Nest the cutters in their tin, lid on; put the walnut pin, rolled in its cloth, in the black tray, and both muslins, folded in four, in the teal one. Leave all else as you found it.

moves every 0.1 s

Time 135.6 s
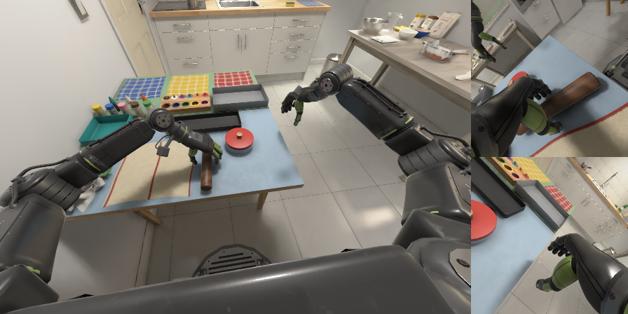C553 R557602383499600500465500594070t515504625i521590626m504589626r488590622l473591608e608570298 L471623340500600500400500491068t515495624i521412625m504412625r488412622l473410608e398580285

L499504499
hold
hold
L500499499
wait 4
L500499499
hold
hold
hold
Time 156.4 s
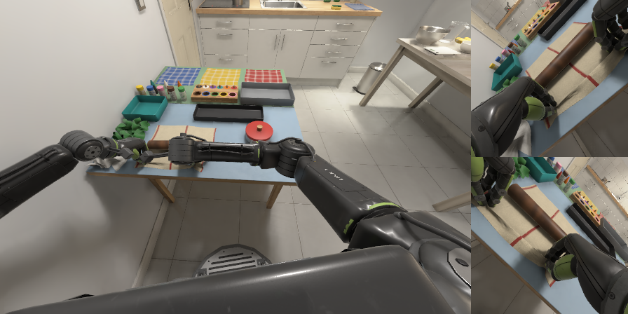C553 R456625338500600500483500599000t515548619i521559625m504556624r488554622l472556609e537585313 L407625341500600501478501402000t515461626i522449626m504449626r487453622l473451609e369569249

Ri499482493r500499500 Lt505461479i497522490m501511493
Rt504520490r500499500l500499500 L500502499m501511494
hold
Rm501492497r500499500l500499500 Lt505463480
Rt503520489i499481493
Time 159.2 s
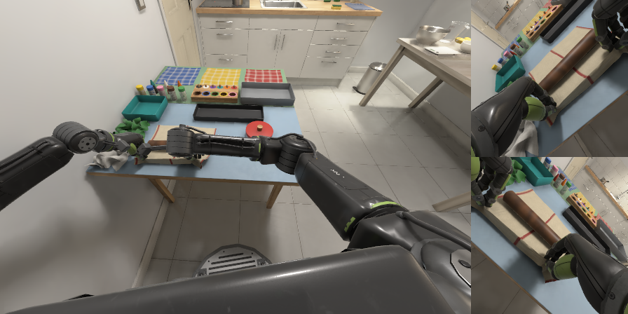C553 R459621342500600500484500599000t515549620i521557625m504555625r488551622l472553609e539584316 L409622344500600499478499403000t516459625i521450626m506449626r487453622l473451609e372570252

R502488507500501500500 L500488507
R502489508 L501489508
R503489509 L501489508
R503490509 L501490509
R502491510 L501491510
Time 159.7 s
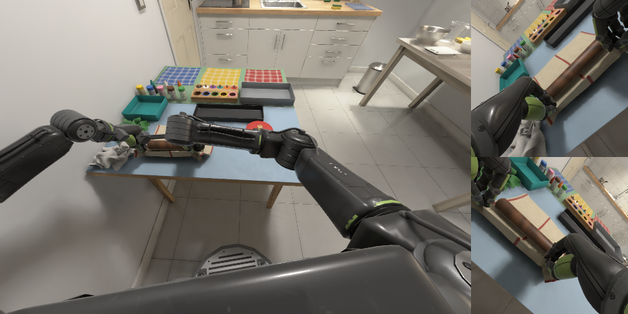C553 R459616347500600500485500599000t515549620i521557625m504555625r488551622l472553609e539581317 L409617349500600499478499402000t516459625i521450626m506449626r487453622l473451609e373570256

R502493511 L501493511
R502495511 L501494511
R502496511 L501496510
R502497510 L501497509
R502497508 L501497507
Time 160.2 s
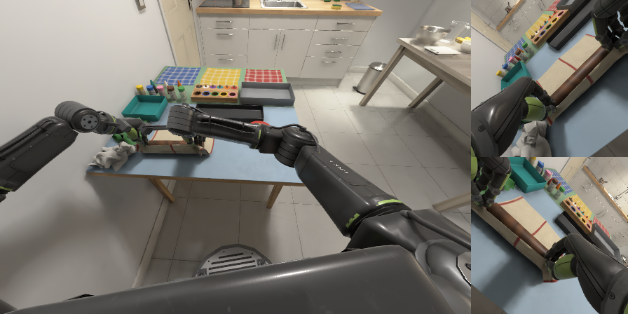C553 R459614353500600500485500599000t515549620i521557625m504555625r488551622l472553609e539579317 L410615355500600499478499402000t516459625i521450626m506449626r487453622l473451609e375570262

R502498506 L501497505
R502498503e500496501 L500498504
R502499502e500496501 L501498502
R502499501 L501498501
hold
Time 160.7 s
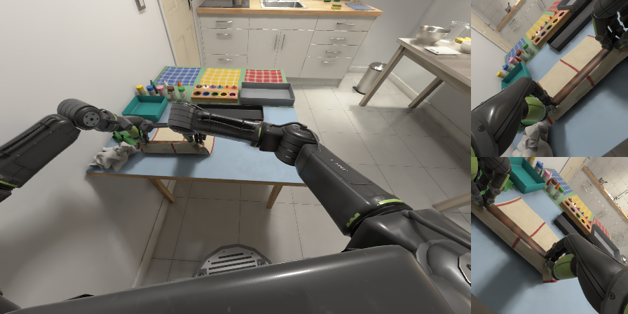C553 R459614355500600500485500599000t515549620i521557625m504555625r488551622l472553609e539578318 L410615357500600499478499402000t516459625i521450626m506449626r487453622l473451609e376570263

hold
hold
R502499501
R502499502 L501499501500501501500
R502499503499500500500 L501499503
R501499504 L501499504499500500500
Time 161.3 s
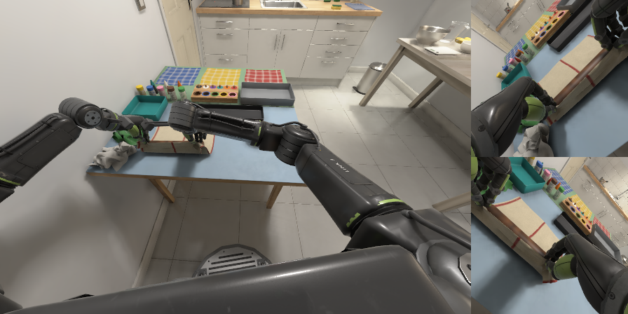C553 R459614356500600499485501599000t515549620i521557625m504555625r488551622l472553609e539578318 L410615358500600499477499403000t516459625i521450626m506449626r487453622l473451609e377571265

R501500505499500500500 L501500505498500500500
R502500507499500500500 L501500506498500501500
R502499508498500500500 L502499507498500501500
R502499509498500500500 L502499509
R501500510498500499500 L502499510498500501500
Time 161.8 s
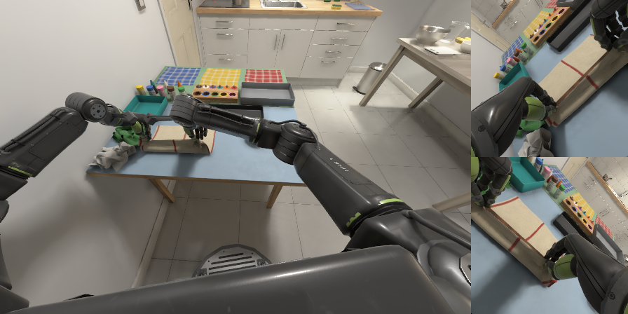C553 R460614360501600495485505599000t515549620i521557625m504555625r488551622l472553609e537577318 L410615362499600495477495403000t516459625i521450626m506449626r487453622l473451609e380571269

R501500510498500499500 L502500510498500501500
R502500510498500500500e496494501 L502500510498500501500
R502501510497500500500e496490502 L502500509497500501500
R502501510497500500500e494490502 L502500509497500501500
R501501509497500500500e493491501 L502501510497500501500
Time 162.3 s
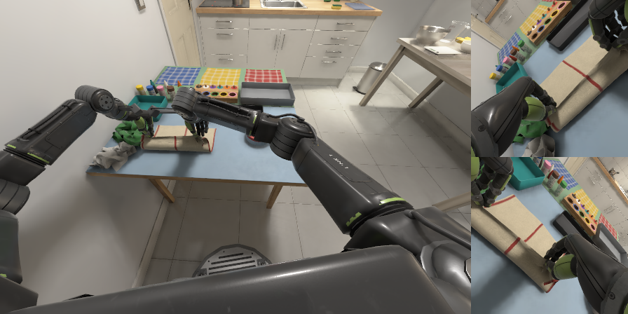C553 R460615366502600490485510598000t515549620i521557625m504555625r488551622l472553609e535573318 L410616367498599490478490403000t516459625i521450626m506449626r487453622l473451609e385570277

R502502509496500499500e492491500 L502502510496500501500
R502502510496500499500e491492499 L501502509496500501500
R502504509496500500500e491493499 L502503508497500501500
R501504508497500500500e491494498 L502504508497501502500
R502503507498500500500e491495499 L502503507497501501500
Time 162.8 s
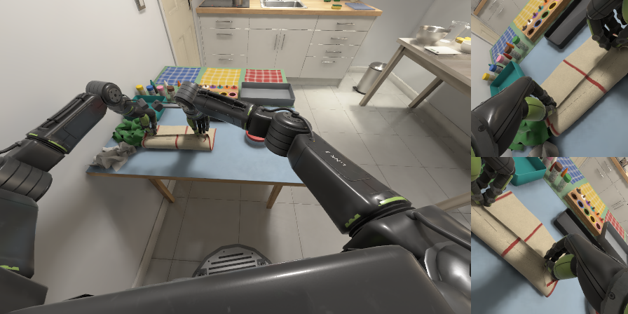C553 R460618371503598482485518597000t515549620i521557625m504555625r488551622l472553609e531568318 L411619373496598482477481404000t516459625i521450626m506449626r487453622l473451609e392570284

R502503505498500500500e492495499 L501503505498500501500
R502503504498500500500e492494499 L501503504499500501500
R502502503e494495499 L501502503499500501500
R502501502499500500500e494497499 L501501502
R501500501e494497499 L501500501499500500500
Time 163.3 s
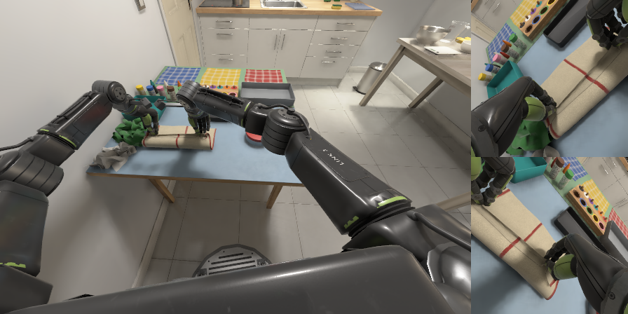C553 R460620373503598479485521597000t515549620i521557625m504555625r488551622l472553609e528566318 L411621375495598479478479405000t516459625i521450626m506449626r487453622l473451609e396569288

hold
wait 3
R502499499
Rt504518491i499484493m501493497r500501500l500502500 Lt504468484i498517492m499509495r500498500l499498501
R502498500t502502499i499495497m500501499r499508500l499507501 L501498500t501486493i500504498m499499498r500492500l498492501
Rt500483503i499507499m500510500r500514500l499512500 L501498500501500500500t500508499i500488501m498487500r499482500l499482501
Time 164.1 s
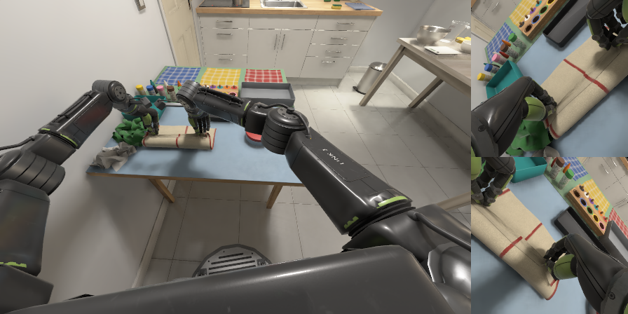C553 R460619373503598479485521597000t515549620i522558625m504556625r488553622l472555609e528565318 L411620375495598479478478405000t516457624i522450626m505447626r487451622l472449610e396569288

R501498500501500500500t500476504i499511500m500512500r500511500l500514500 L502497501t499518501i501483501m499484500r500481500l500481500
R501498501t500475505i499511501m500511501r500510500 L502497501501500500500t500521501i500485501m499485500l501487499
R501498502501500500500t500487502i500506501m500505501l501507500 L502496502502500500500t500512500i499491499m500493499r501493500l501494499
R501498502t500493501 L502496502502500500500t500504500m500498500
R501498502502500501500 L502497503502500500500
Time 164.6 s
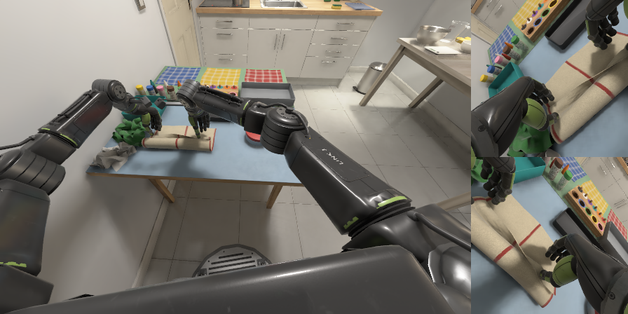C553 R460619375503598480485520597030t515524624i521569626m504569625r487568622l472571609e527565317 L411619377496598481478481404029t515475624i521433625m504431625r488431622l472430609e396569288

R501498502t500499500 L502497503i500499500
R502498502501500500500t500502500 L501497502501500500500t500499500m500501500
Rt500503500 L501497501
R501498500 L502497500501500500500
hold
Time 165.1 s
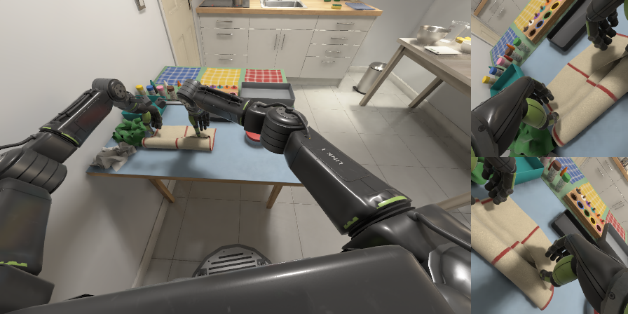C553 R460619376503598482485518597029t515524625i521569625m504569625r487568622l473571609e527565317 L411619378496598483478482404028t515475624i521432625m504432626r488431622l472429609e397569289

hold
R502499499
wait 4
R501498499501500500500 L501498499501500500500
R501497500502500501500 L501497500
R502495502503500501500 L501495502503500499500
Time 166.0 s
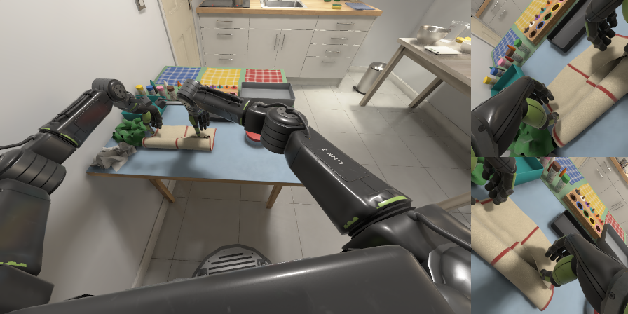C553 R460618376503599483485517597028t515525625i521569625m504569625r487568622l473571609e528565318 L411619378496599484478483404028t515475624i521432625m504432625r488431622l472429609e397569289

R502494503504500501500 L501493503504500499500
R501491503505500501500 L501492503505500499500
R501490502505500501500 L501490502505500499500
R502488501506500501500 L501487501506500499500
R502487500506500501500 L501486500506500499500
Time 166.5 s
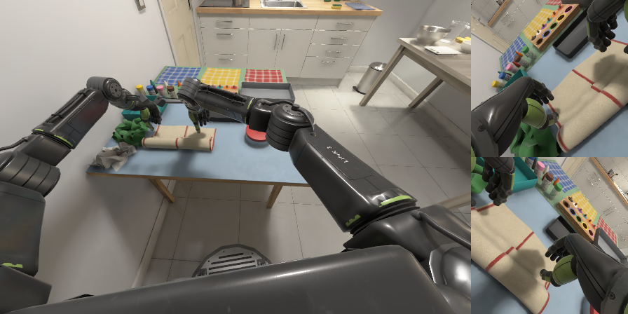C553 R460614379501600493485507599028t515525625i521569625m504569625r487568622l473571609e531564319 L411614381498600493477493403028t515475624i521432625m504432625r488431622l472429609e394569286

R502488499505500500500 L501488499505500499500
R501490499504500500500 L501491499504500499500
R501492499503500501500 L501493499
R501495499 L501495499502500499500
L501496499
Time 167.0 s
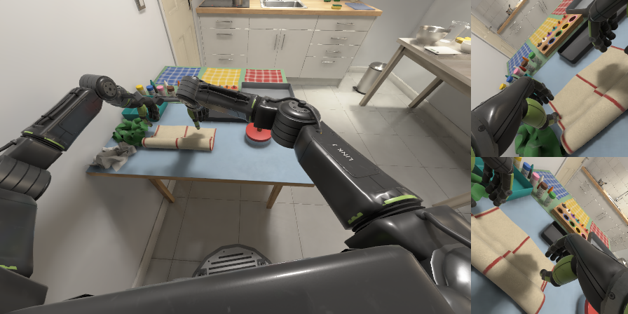C553 R461610379500600500485500599028t515525625i521569625m504569625r487568622l473571609e534562320 L411610381500600500477500403028t515475624i521432625m504432625r488431622l472429609e392569284

R501498499
hold
hold
Li500499500
Lt515494500i501490501m500495501r500499500
Lt539477493i502465498m500472504r499488502l499495500
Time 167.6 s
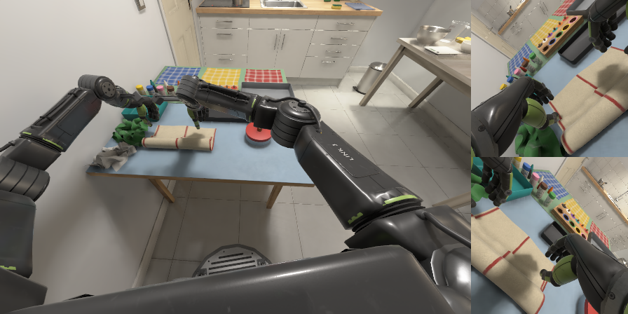C553 R460610379500600499485501599028t515525625i521569625m504569625r487568622l473571609e534562320 L411610381500600501477501403029t518474625i521429626m504431626r488431622l472429609e391569284

Lt549457478i504441484m500441496r498468501l494480498
Lt536443462i504443475m500429480r496441488l490464490
R501499499501500500500 Lt503441455i503464478r496444480l490459480
Lt490462469m501477485r498464481
Lt486481485i501492492m501490490r499485488l498485487
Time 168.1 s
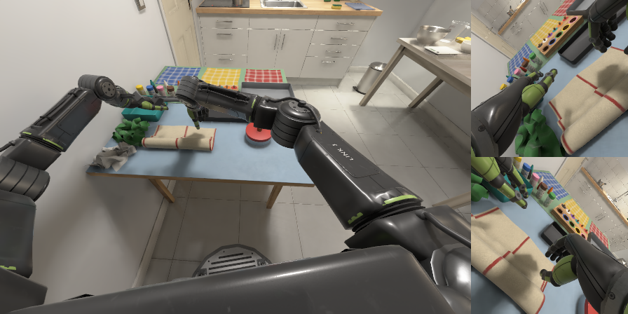C553 R460610379500600500485500599028t515525625i521569625m504569625r487568622l473571609e534562320 L411610381500600501477501403029t563402578i526362602m504353609r483364607l461385593e391569284

Lt493494497m501493493r499493493l499493493
R502499499 Lr499494493
R503498499 L503499497501499500500m500498498l499497498e498498499
R505498498500499500500 L505500495502499500500
R508497498500498500500 L506502493503499500500
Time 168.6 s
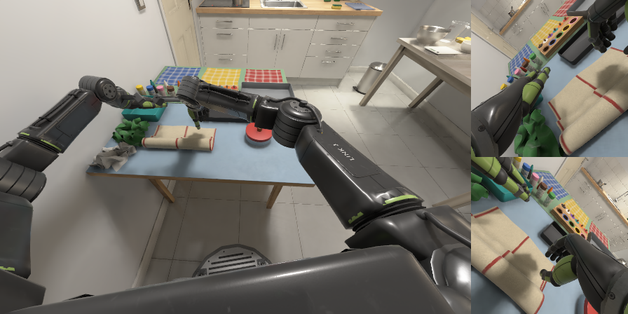C553 R461610379500600500485500599028t515525625i521569625m504569625r487568622l473571609e535562320 L412610381500600502478502403030t556396574i527357597m505347602r482356598l460377585e390569283

R511496497500497500500 L508504491505498500500
R514496497500497500500 L511505489507498499500l500499499
R517496497500496500500e519496504 L514506486508497499500
R520495497499495500500e524497503 L516508483509497499500
R523493497500494500500e525500503 L518509481511497498500l500499499
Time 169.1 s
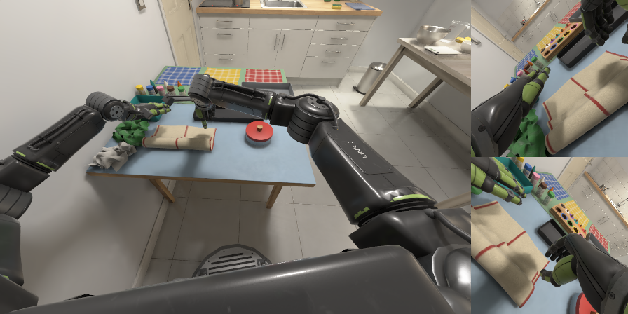C553 R468608378501600500478500598028t515525625i521569625m504569625r487568622l473571609e545561322 L418613376501599514482514403030t556396574i527357597m505347602r482355597l460376584e384574274

R524494496500494500500e526500502 L519510481511496498500
R523494496500494501500 L520510481511496498500
R523495497500494501500 L520510481511496498500
R524498498499493500500 L519510481511496499500
R524499499499493500500 L519510481512497499500
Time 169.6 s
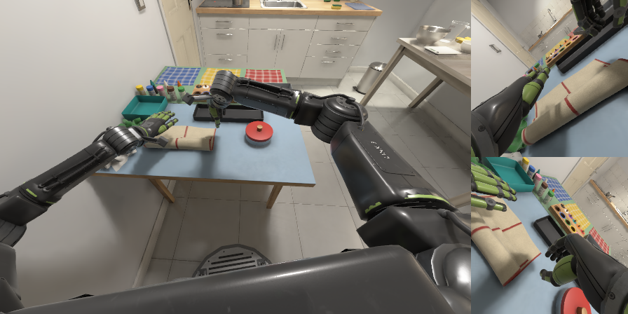C553 R479604375500600500465500594028t515525625i521569625m504569625r487568622l473571609e558560320 L427617363502593536490537407030t556396574i527357597m505347602r482355597l460375583e378581260

R523499499500493500500 L519511481512497498500
R523500499500492500500 L517511483511496498500
R523500499500492500500 L514512485510496499500
R522501500500494500500 L510514489506498500500
R519500500500495500500 L505516493
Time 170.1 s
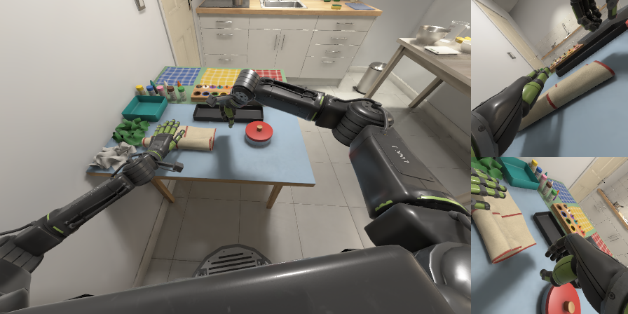C553 R490604375500600500454500589028t515525625i521569625m504569625r487568622l473571609e571561318 L434623355503585553496553415030t556396574i527357597m505347602r482355597l460375583e382595251

R515500499500495500500e514498496 L502515496e502505497
R511500499500496500500 L500512497500500500500
R508499499500498500500 L500508498
R505499499 L501505498
R504499499500499500500
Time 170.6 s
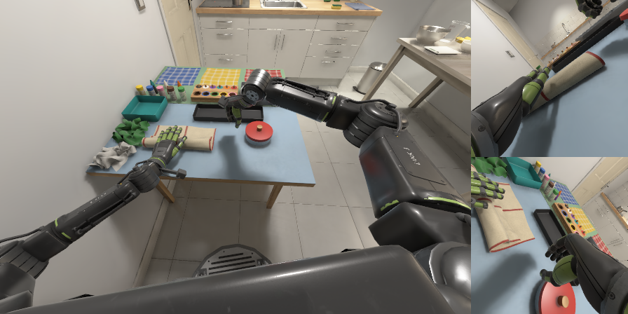C553 R496604375500600500448500585028t515525625i521569625m504569625r487568622l473571609e576561317 L435631354502585553495553415030t556396574i527357597m505347602r482355597l460375583e383597249

hold
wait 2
L500499499
L500500499
L500501500
L500502500
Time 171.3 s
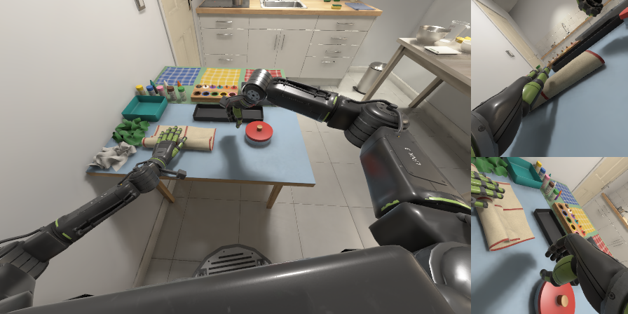C553 R497604375500600500447500585028t515525625i521569625m504569625r487568622l473571609e576561316 L435631354502585553495553415030t556396574i527357597m505347602r482355597l460375583e383598249

L501502499
L501501499
L500501500
L500501500
L501501499
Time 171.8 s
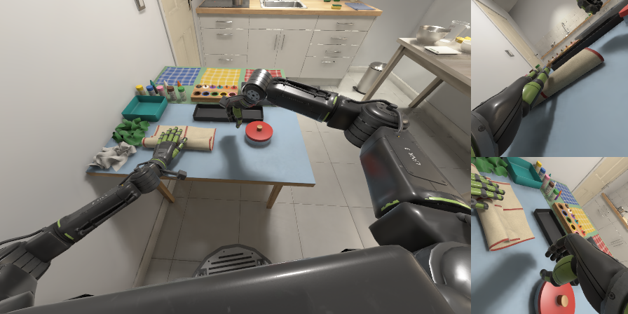C553 R497604375500600500447500585028t515525625i521569625m504569625r487568622l473571609e576561316 L435633354502585553495553415030t556396574i527357597m505347602r482355597l460375583e383598249

L501501499
L501502499
hold
L500501499
L500500500
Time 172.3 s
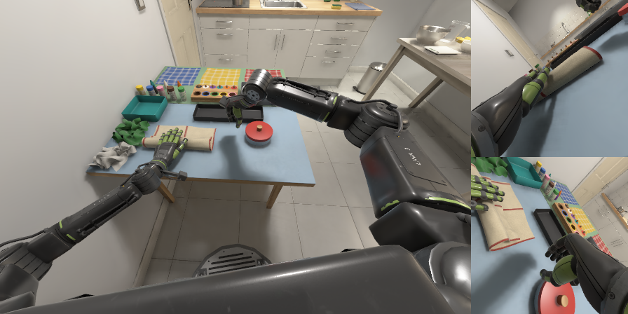C553 R497604375500600500447500585028t515525625i521569625m504569625r487568622l473571609e576561316 L435634354502585553495553415030t556396574i527357597m505347602r482355597l460375583e384599249

hold
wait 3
L501500499
L501501499
L500502499
L500501500
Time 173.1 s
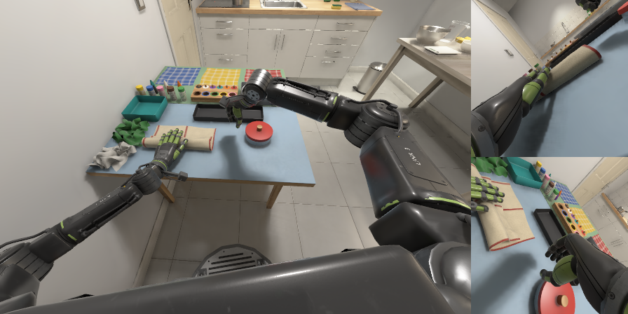C553 R497604375500600500447500585028t515525625i521569625m504569625r487568622l473571609e576561316 L435635354502585553495553415030t556396574i527357597m505347602r482355597l460375583e384599249

L501501500
L501501499
L500501499
L500502499
R500499500 L500502499500500500500
